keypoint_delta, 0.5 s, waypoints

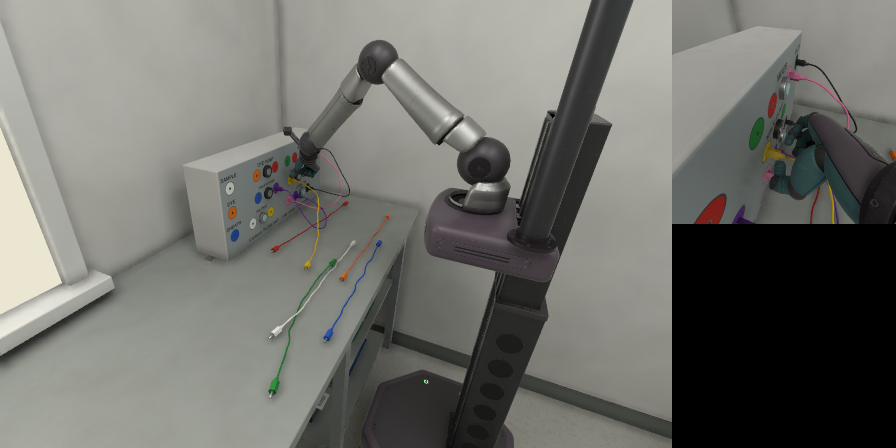R -137 437 1256, -50 84 22, 42 1 91, 15, tips 18 26 107, 17 68 108, 7 43 74, -10 41 65, -21 39 59. Base. Camera 1455, 2 45 89, 100 -4 0

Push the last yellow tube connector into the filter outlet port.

R558468440525497391486507387t499502499i500499500m500501501r500499501l500500501 B500500500
